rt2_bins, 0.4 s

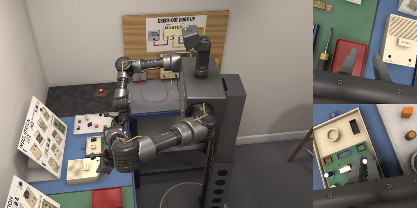R 550 -94 41, 52 -1 -85, -2 -100 0, 11. L 546 283 155, 47 6 -88, 13 -99 0, 36. Base. Camera 277 1252 1382, -1 -78 -63, -100 1 0

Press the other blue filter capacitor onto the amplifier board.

0 128 128 126 128 128 128 255 128 128 128 128 128 128 172 128 128 128
